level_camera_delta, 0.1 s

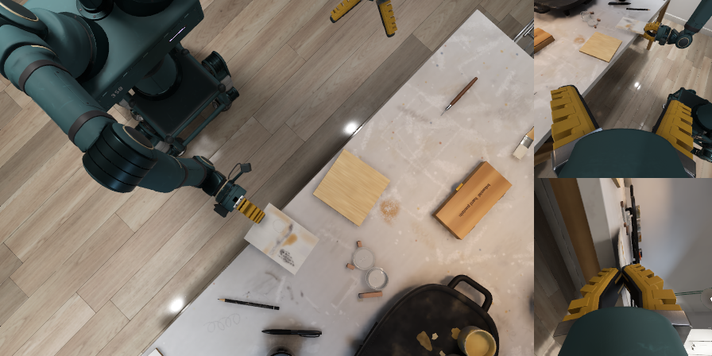R -23 963 -18, 80 8 -59, 7 -100 -5, 0. L 209 777 401, -21 57 -79, -95 7 30, 87. Camera 977, 0 100 9, 100 0 0

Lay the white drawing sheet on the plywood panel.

R513461506 L500500500500500500501
